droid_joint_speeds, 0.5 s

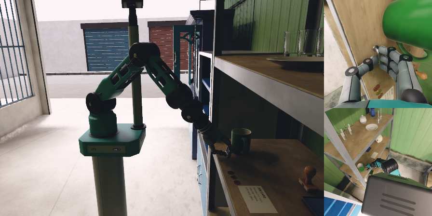R joints -58 47 96 -20 4 -23, 274 591 24, -1 61 -79, 5 79 61, 2, tips 0 -6 119, 19 8 122, 0 10 123, -19 9 122. Camera 1144 401 458, -96 -7 -27, -7 100 -2

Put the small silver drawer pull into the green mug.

[0.02, -0.23, -0.02, -0.11, 0.23, 0.71, 1.00, 0.000, 0.000, 0.000, 0.000, 0.002, 0.002, 0.000, 0.000, 0.000, 0.000, 0.002, 0.002]
